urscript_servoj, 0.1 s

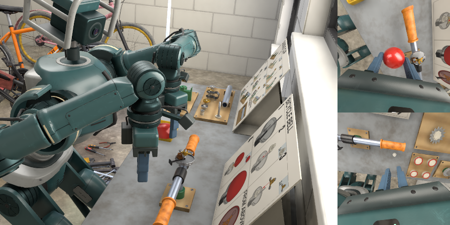R joints 147 71 -116 106 -65 112 -164, 357 -368 184, 0 1 -100, 34 -94 -1, 18. L joints 115 -1 -83 88 -65 97 -32, 341 -92 146, 0 0 -100, 84 -55 0, 55. Torso joints 252. Base. Camera 537 -1032 656, -18 88 -43, 97 23 6
servoj([2.5645, 1.2313, -2.0329, 1.8441, -1.1261, 1.9493, -2.8632]) # right
rq_move(213) # right
servoj([2.0030, -0.0091, -1.4502, 1.5336, -1.1412, 1.6871, -0.5521]) # left
rq_move(127) # left
set_torso([0.252])
set_base([0.000, 0.000, 0.0000])

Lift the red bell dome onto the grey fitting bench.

servoj([2.5654, 1.2302, -2.0323, 1.8429, -1.1253, 1.9506, -2.8631]) # right
servoj([1.9567, 0.0003, -1.4062, 1.5808, -1.1799, 1.7209, -0.9252]) # left
rq_move(151) # left
